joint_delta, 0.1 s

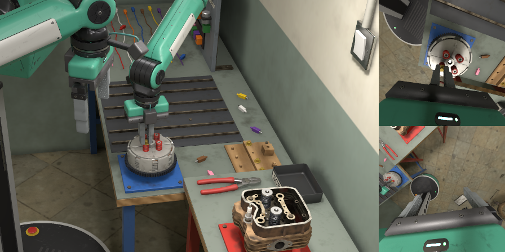R joints 156 81 -132 123 -70 105 -139, 393 -423 502, 0 0 -100, 0 -100 0, 110. L joints 90 13 -125 117 -108 59 -130, 382 17 129, 0 0 -100, 86 51 0, 10. Torso joints 768. Base. Camera 728 -1354 1138, -14 82 -56, 98 20 5

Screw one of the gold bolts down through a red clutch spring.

R500499500498501500499500 L494498497497492495499514 B500500500
